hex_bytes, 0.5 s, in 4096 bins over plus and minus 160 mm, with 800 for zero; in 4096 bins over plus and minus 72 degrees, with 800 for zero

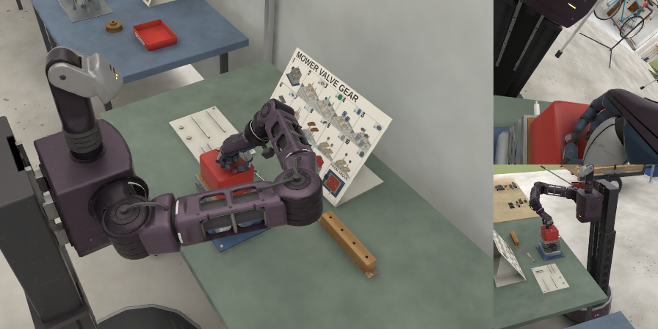R -23 871 865, 0 100 0, -99 0 16, 8, tips 15 25 91, 15 54 92, 6 37 62, -8 34 55, -18 33 49. Base. Camera 1080, 1 70 71, 100 -1 0

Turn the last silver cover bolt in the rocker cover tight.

8087FB7FA7FE806848E898008008008017EA8028008008008008008008067F780D800800800
